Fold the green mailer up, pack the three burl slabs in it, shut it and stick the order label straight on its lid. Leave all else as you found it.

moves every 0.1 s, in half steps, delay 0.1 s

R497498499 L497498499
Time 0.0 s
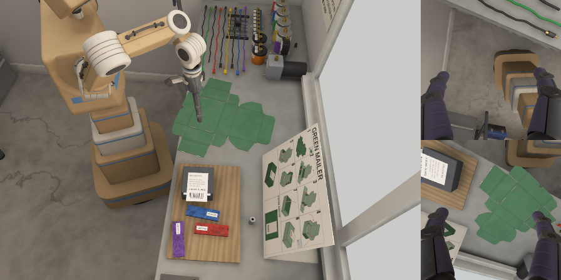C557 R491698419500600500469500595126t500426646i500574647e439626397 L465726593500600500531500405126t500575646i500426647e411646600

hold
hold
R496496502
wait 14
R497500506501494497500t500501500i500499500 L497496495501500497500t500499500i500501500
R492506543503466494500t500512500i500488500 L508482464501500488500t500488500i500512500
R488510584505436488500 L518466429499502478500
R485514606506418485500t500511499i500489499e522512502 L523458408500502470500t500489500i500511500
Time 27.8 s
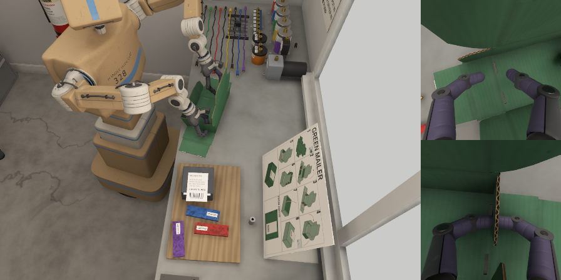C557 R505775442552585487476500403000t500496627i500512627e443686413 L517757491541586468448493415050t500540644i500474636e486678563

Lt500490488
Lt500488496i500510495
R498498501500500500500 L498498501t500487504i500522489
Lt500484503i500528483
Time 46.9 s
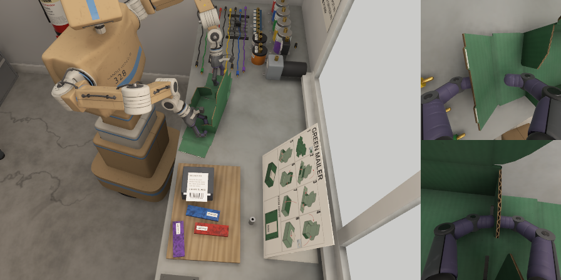C557 R505775441566574485477501403000t500498627i500513627e444688413 L518766508512592462464468412034t500526629i500476629e487685582

hold
Li500498501
hold
L499496498i500501499
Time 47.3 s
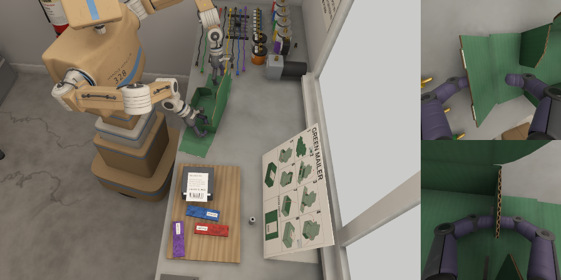C557 R505775441566574485477501403000t500498627i500513627e444688413 L518766508512592462464468412040t500528630i500471632e487685582

L501476493494502501500i500502499
L503456485488504504500
L503448476486504503500i500502499
L503448469485504501500
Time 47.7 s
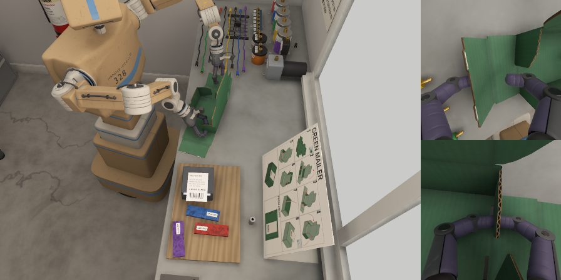C557 R505775441566574485477501403000t500498627i500513627e444688413 L518762507510590458463464414040t500528630i500472631e486685583

L501452463484504500500
L500454462483506498500i500502499
L498460458483506498500
L495464453481506499500
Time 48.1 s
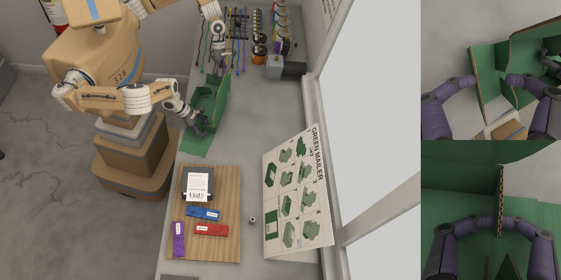C557 R505775441566574485477501403000t500498626i500514627e444688413 L519752500509585448461455420040t500528630i500472631e486683584

L493472449482504501500t500496499i500507498
L492478447481504499500i500506498
L488482445482506496500t500495499i500506498
L485492447481506494500t500499500i500502500
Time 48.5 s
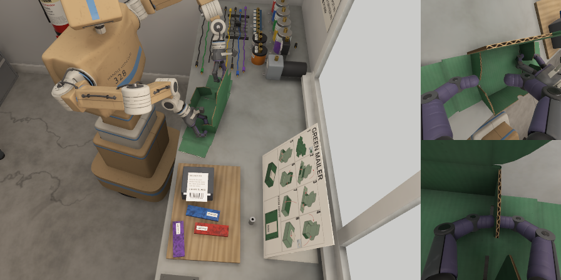C557 R505775441566574485477501403000t500498627i500513627e444688413 L518746489507577437458445428032t500525629i500477629e487685582

L485502447484504491500t500496499i500507498
L485516451487502489500t500493501i500503502e508520482
L488532461499498482500t500497501i500503502
L492542473507492476500t500498501i500502502
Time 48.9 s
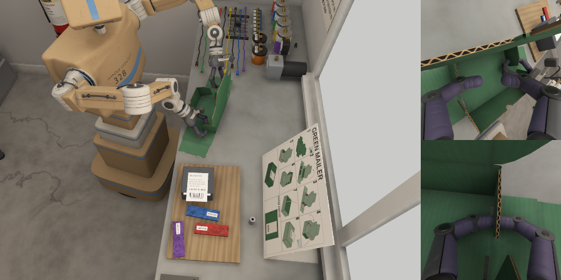C557 R505775441566574485477501403000t500498627i500513627e444688413 L515746478509569429452440436022t500520629i500482628e488689580

L497528486508494482500t500498501i500503501
L497510495t500497500
Lt500499499i500503499
L498498501t500494496i500511494
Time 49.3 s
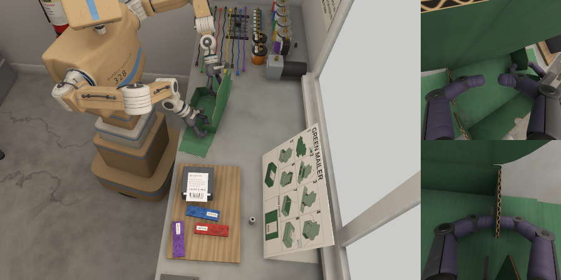C557 R505775441566574485477501403000t500498627i500513627e444688413 L515753475519571432448448432016t500517630i500485631e489690575

Lt500499499i500504498
Lt500495498i500508496
Lt500501502i500495503
L500498500t500501502
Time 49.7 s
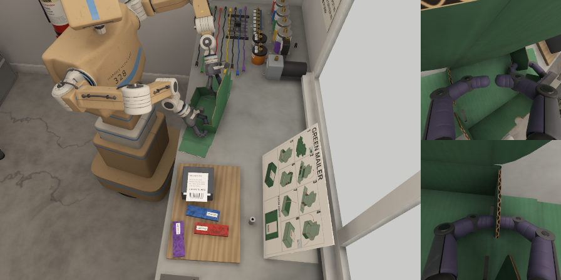C557 R505775441566574485477501403000t500498627i500513627e444688413 L515753475519571432448448432004t500513628i500492627e489689575

hold
Li500497502
hold
hold
L505482534504498512500t500511501i500488500
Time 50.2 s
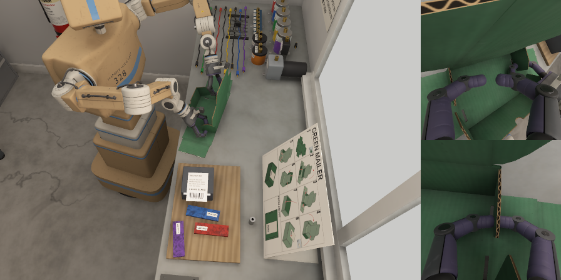C557 R505775441566574485477501403000t500498627i500513627e444688413 L515753475519571432448448432012t500515630i500486631e489690575

L513466570510496522500t500517501i500483500
L517466586517488527500t500515501
L515478587525478525500
L510498577530464518500
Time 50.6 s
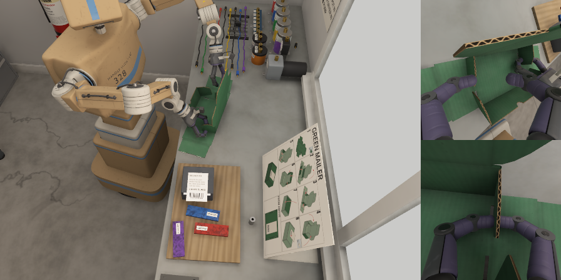C557 R505775441566574485477501403000t500498627i500513627e444688413 L518748489512578439460448425043t500530631i500471631e487686581

L508514569535454511500
L506522565539450509500t500500499
L506524562539450509500
L508526561541448508500
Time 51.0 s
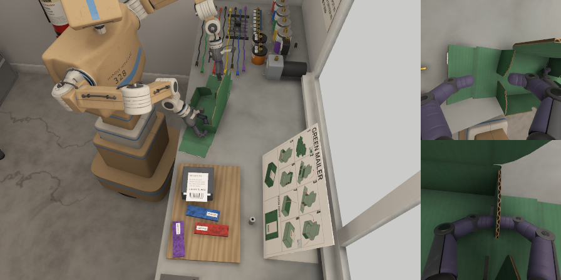C557 R505775441566574485477501403000t500498627i500513627e444688413 L520751504520591464491466407046t500532631i500469631e485679579

L507532560538450507500
L508546548530462504500e505502450
L507562535517480502500
L505564518506504499500
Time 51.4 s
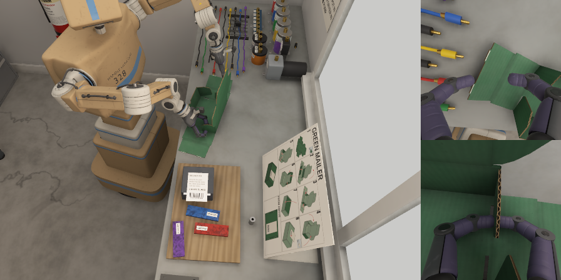C557 R505775441566574485477501403000t500498627i500513627e444688413 L523762516523597493521488403046t500532630i500469631e486678568

L498560505497524499500
L492550498492542498500
L488540491490548499500
L488522477493534499500
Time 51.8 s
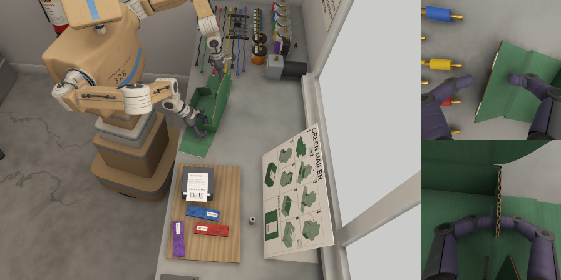C557 R505775441566574485477501403000t500498627i500513627e444688413 L522772517521597486501485401046t500532630i500469631e488684572

L486504462495518498500t500503503i500495505
L487492455492518493500t500505505i500494506
L491488457485528490500t500504504i500494506
L497486461481536485500i500495505
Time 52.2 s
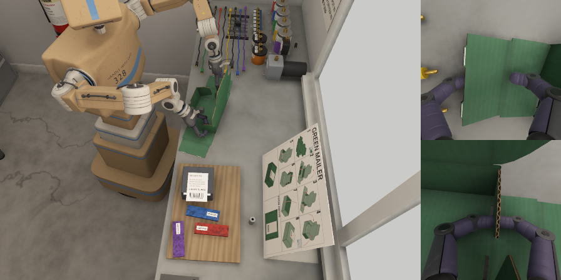C557 R505775441566574485477501403000t500498627i500513627e444688413 L520773508521595475480479404055t500536634i500465634e489686573

L500488462482538483500
L504490461487524480500i500498503
L508492464497506477500
L508484468508494473500i500501501
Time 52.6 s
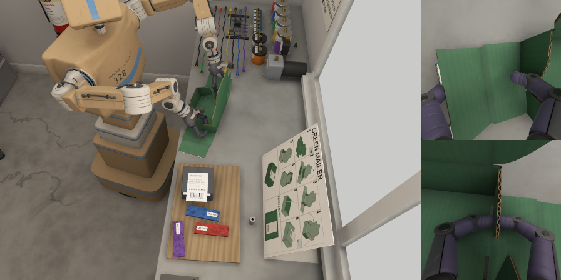C557 R505775442566574485477501403000t500498627i500513627e444688413 L521771500528589464461476411059t500536635i500461638e489687574

L505472475517488473500t500501501i500502500
L499466478522484472500i500503499
L498466480521484475500t500500501i500503501e479458407
L498476488514488483500t500496499i500508499e484474436
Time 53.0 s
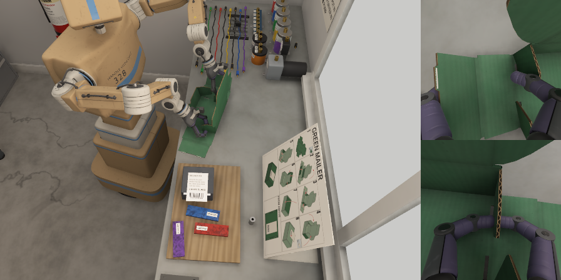C557 R505775441566574485477501403000t500498627i500513627e444688413 L522766497545586477466493406060t500537636i500460638e488682563

L499486494t500493498i500514498
Lt500490497i500519495
Li500517496
hold
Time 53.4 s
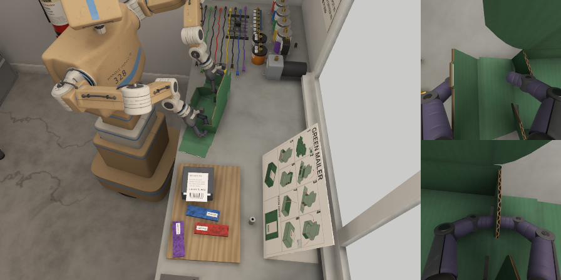C557 R505775441566574485477501403000t500498627i500513627e444688413 L522764496550584482469498405040t500527633i500470637e485679555

Lt500499500i500508498
Lt500502500i500505498
Lt500502499i500504496
Lt500497496i500507492
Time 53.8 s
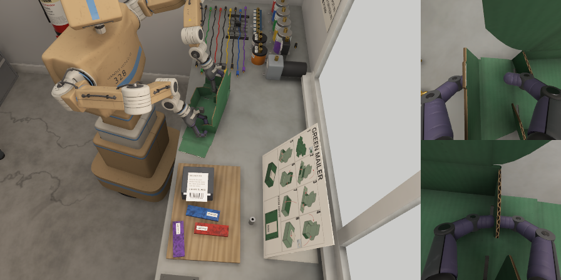C557 R505775441566574485477501403000t500498627i500513627e444688413 L522764496551584482469499405038t500527633i500472636e485679555

Li500505493
Lt500498498i500503496
Lt500501500
Li500501499
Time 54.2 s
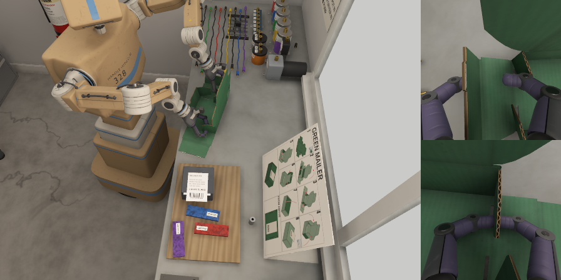C557 R505775441566574485477501403000t500498627i500513627e444688413 L522764496550584482469498405034t500524629i500473631e485679555

Li500501499
Lt500501500
hold
L497498499i500501500
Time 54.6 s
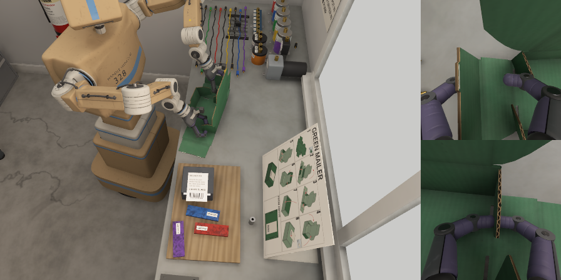C557 R505775441566574485477501403000t500498627i500513627e444688413 L522764496550584482469498405037t500525629i500472631e485679555

L496494497496502505500t500501501
L495478496482512512500t500502501i500501500
L493460490468522520500
L492452486465524523500i500503499
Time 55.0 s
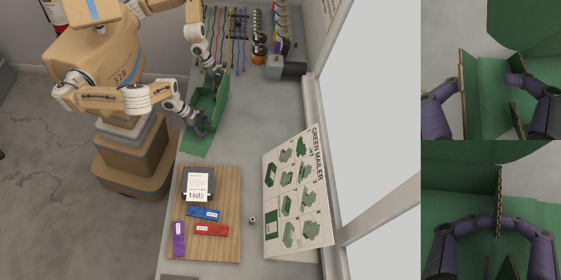C557 R505775441566574485477501403000t500498626i500513627e444688413 L521760495542585468462485409040t500527630i500470631e487679566

L491454480468520524500
L490458473471518522500
L490462469473516521500t500499499
L488466465474514519500t500496499i500506498
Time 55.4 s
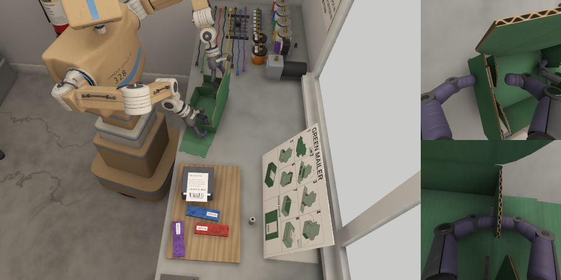C557 R505775441566574485477501403000t500498626i500513627e444688413 L519753490525582449455463419040t500527630i500471631e487682576

L487472464475512516500i500506498
L485478460477512512500
L483486457478510510500i500504499
L484498454480508502500t500498499i500504499
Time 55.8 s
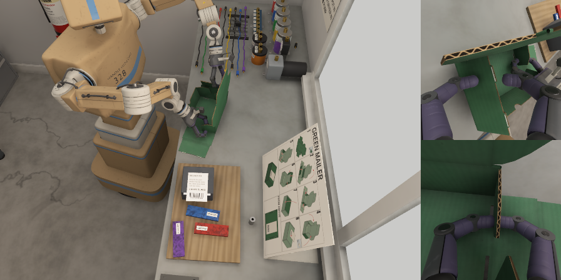C557 R505775441566574485477501403000t500498627i500513627e444688413 L517747482511574433454445431032t500523629i500475629e488686580

L487506459486506499500t500497499i500504499
L489504476492502498500t500496499i500505499
L494500489t500496499i500505499
Lt500496499i500506499
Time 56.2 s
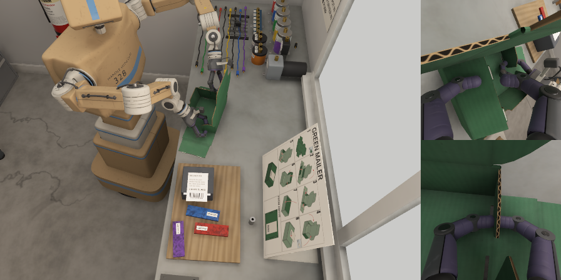C557 R505775441566574485477501403000t500498627i500513627e444688413 L514748475509568427452439437023t500520628i500480628e489690578

Lt500496499i500506499
Lt500503502i500496503
Li500494505
Li500492505
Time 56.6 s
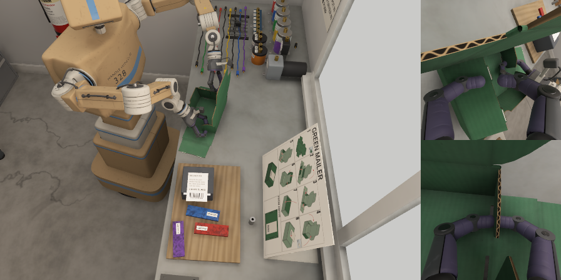C557 R505775441566574485477501403000t500498627i500513627e444688413 L514748475509568427452439437021t500519629i500482629e489691578

L499500498t500502501i500494504
Li500495502
L497500499
hold
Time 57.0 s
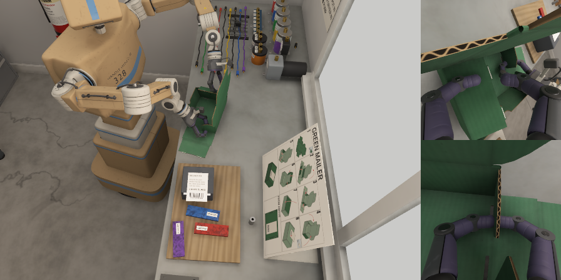C557 R505775441566574485477501403000t500498627i500513627e444688413 L514748475509568427452439437027t500522630i500478632e489691578

Lt500499500i500499500
R496518500502500504500 L492488518511498503500i500502500
R496518500503500510500 L481472544525492505500i500502499
R495518498505500513500 L462452548526488506500i500502499
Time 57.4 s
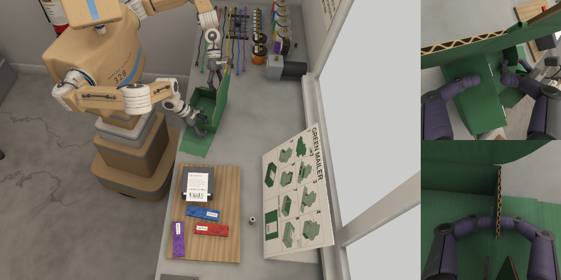C557 R505775441564575485477500403000t500498626i500513627e444687413 L513746480509573433454443432026t500521630i500478631e488686579

R496518500505500513500 L443440533516486509500i500502499e475436509
R496518500505500513500 L433446511511474517500
R493518499507500512500 L436468491512458527500
R495518498505500509500 L442486477512448535500
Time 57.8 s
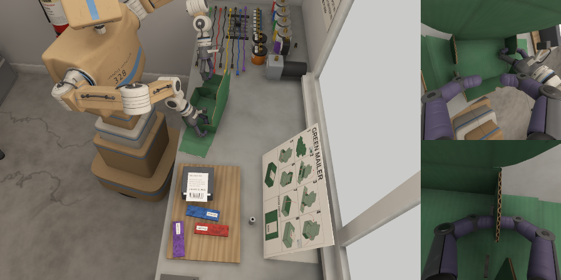C557 R505775442557581487477501403000t500498627i500513627e443687412 L501737484512581442475446419024t500521630i500480631e484675578

R493518499503500505500 L449498473513444536500
L452502474513442536500
L454504475512444535500
L466502480509460525500
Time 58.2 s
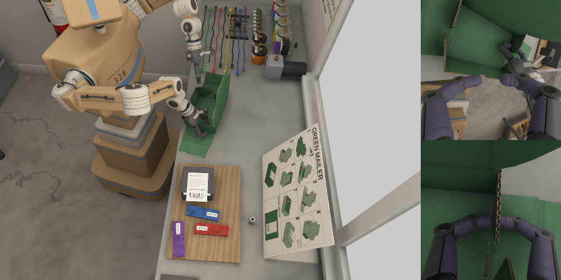C557 R504775441556582488477501403000t500498626i500513627e443686412 L491737479511588455522453414024t500521630i500480631e482671565

L484500491504482512500
R494518501
hold
L497500499
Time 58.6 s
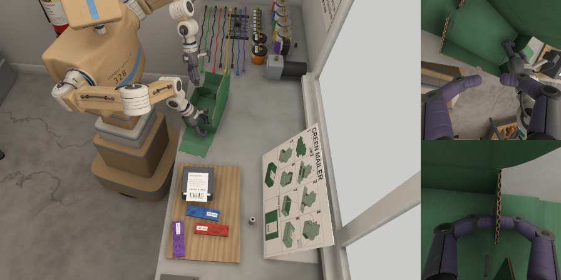C557 R504775441556582488477501403000t500498626i500513627e443686412 L489737478510590457532456416024t500521630i500480631e482670562

L486524487500494504500
L469558469501484511500
L457582458501478515500
L456586456500478516500
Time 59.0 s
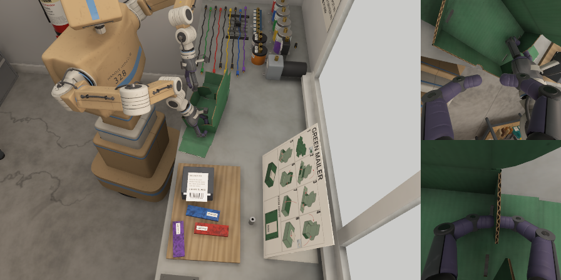C557 R504775441556582488477501403000t500498626i500513627e443686412 L484748473508591459542459419024t500521630i500480631e484676554

L469586467499484512500e512552455
L488586482498492505500e512552471
R495518498502498499500 L510560490
R495518498500496496500 L529522491
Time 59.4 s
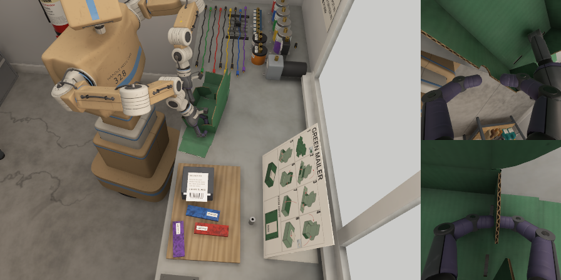C557 R504775441556582488477501403000t500498626i500513627e443686412 L481764468506591459550462422024t500521630i500480631e485683548

R495518498499494494500 L537492489
R495518498499492494500 L535486488500500500500
R495518498499492494500 L523488492
R495518498499492494500
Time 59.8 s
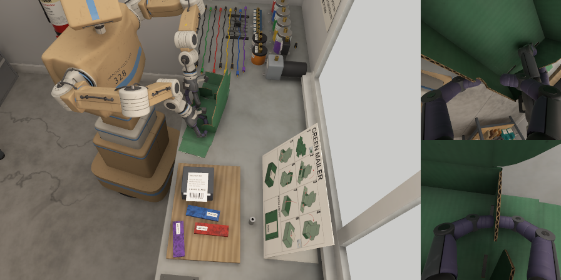C557 R504775441561578489481501402000t500498627i500513627e443687410 L488764466506591459550462422026t500521630i500478631e486686547

R495518498499492494500 L503496501
R495518498496492493500 Lt500503500i500500499
R496518497497494495500 L493480504t500509500i500493499
R495518498 L482458505t500503500i500497499
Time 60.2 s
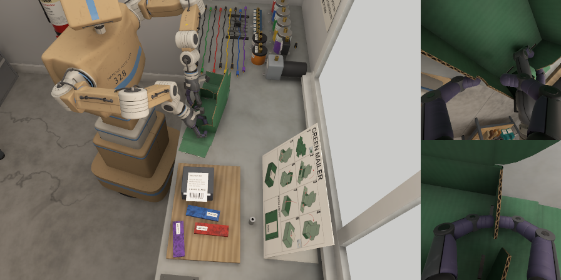C557 R504775441566574490485500401000t500498627i500513627e442687409 L488762466506591459550461423030t500524630i500477631e486685547

L486434517500506496500t500505500i500494499
L499420532501514490500i500497500
L515424553503526485500i500498500
L527438572502536478500
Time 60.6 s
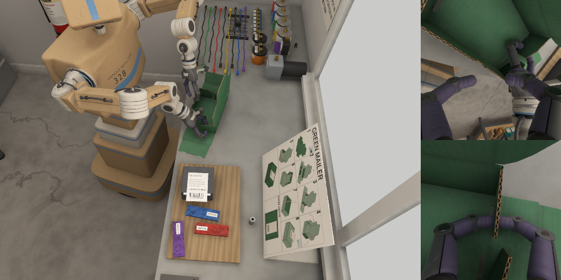C557 R504775441566574491485501401000t500498627i500513627e442687409 L488748472508591458540459418040t500528630i500472630e484676555

L538452584503544476500
L545462587505544475500
L551474586506542478500e489486581
L556482583506542481500e488494575
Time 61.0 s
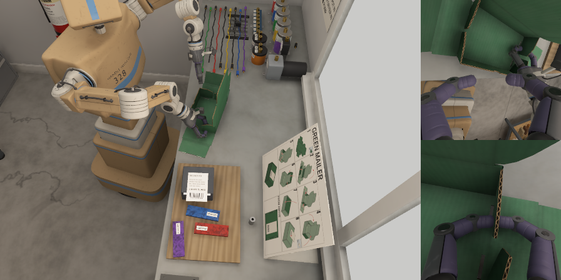C557 R504775441566574491485500401000t500498627i500513627e442687409 L496740487511590457510456411040t500529630i500472630e483672569

L561488583503542480500
L563494582499542478500
L565500574482540476500
L566510560461538478500
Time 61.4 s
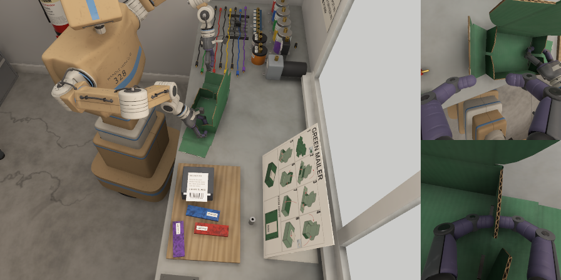C557 R504775441566574491485500401000t500498627i500513627e442687409 L509738504511588454477457413040t500529630i500472630e481673585

L565520549446536479500
L559522538441532479500
L541516526456520483500
L519506510479508491500
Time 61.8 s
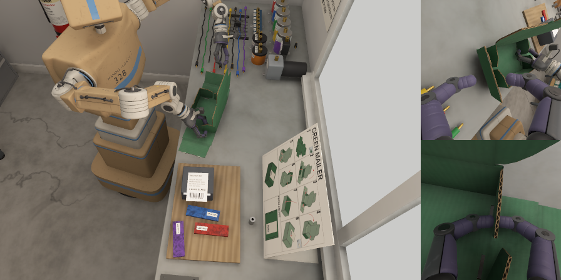C557 R504775441566574490485500401000t500498627i500513627e442687408 L522742513507564423452435441040t500529630i500472630e478690606

hold
hold
L496498497500500500500
hold
L498508496
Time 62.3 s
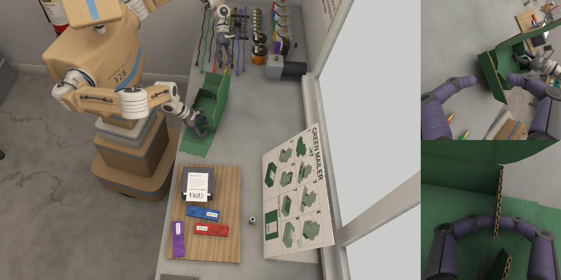C557 R504775441566574490485500401000t500498627i500513627e442687408 L523742514507560420449433446040t500529630i500472630e477694609

L498544496
L498578492
L497592490
L496582484e517534484
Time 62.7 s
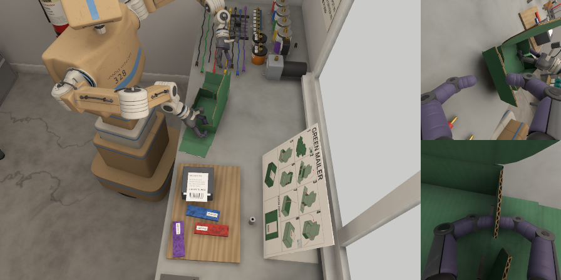C557 R504775441566574490485500401000t500498627i500513627e442687408 L523751513506560420449433446040t500529630i500472630e478698609

L491554471e520520478
L486528457
L485510451
L482506450500500500500
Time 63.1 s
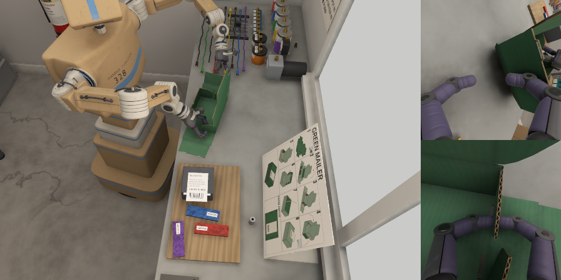C557 R504775441566574491485500401000t500498627i500513627e442687408 L522764506506560420449433446040t500529630i500472630e482703603

L483504448
L483502448
L484492454497502499500
L485482456496502500500
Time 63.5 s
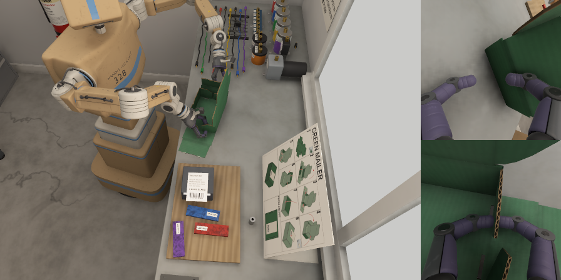C557 R504775441566574490485500401000t500498627i500513627e442687408 L519765496506559420449433446040t500529630i500472630e485704597

L485474456
L485474456502500499500
L483480448510496497500
L484490445514492497500t500506504
